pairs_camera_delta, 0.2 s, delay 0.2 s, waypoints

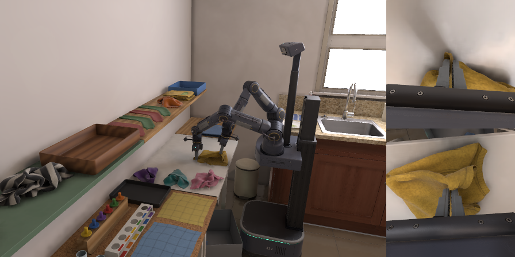R 206 175 2100, -22 90 37, -26 31 -91, 3. L 25 221 2141, -2 94 33, 26 -32 91, 4. Base. Camera 1670, 1 -94 -33

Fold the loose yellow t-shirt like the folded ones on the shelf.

R: position x=+2 y=-6 z=+6 rotation rx=-0.2 ry=+0.0 rz=-0.1 grip=-1 | L: position x=+10 y=-31 z=+0 rotation rx=+0.1 ry=+0.3 rz=+0.1 grip=-1 | base forward=+0 left=+0 turn_left=+0.0
